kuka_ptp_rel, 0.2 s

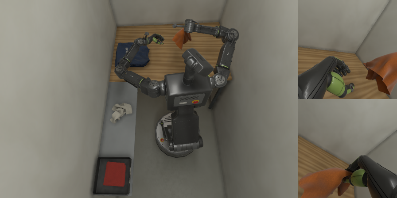R joints 115 27 -82 103 63 -104 84, 518 -96 456, 24 -8 -97, 93 -28 25, 0, tips 13 40 126, 22 53 126, 5 54 129, -12 47 122, -28 48 109. L joints 76 49 -71 87 123 -40 26, 562 89 326, -23 -86 -46, -97 25 1, 30, tips 15 -24 124, 21 -69 125, 4 -70 125, -12 -70 122, -28 -72 109. Torso joints 444. Base. Camera -580 245 1489, 46 1 -89, -10 -99 -7

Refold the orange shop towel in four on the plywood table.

R: PTP_REL {A1 1.86, A2 -1.28, A3 -2.73, A4 -2.05, A5 1.13, A6 0.07, A7 1.98}
L: PTP_REL {A1 3.29, A2 -1.44, A3 -3.06, A4 0.15, A5 -4.44, A6 3.06, A7 6.55}
SET_torso({t1 -1.2})
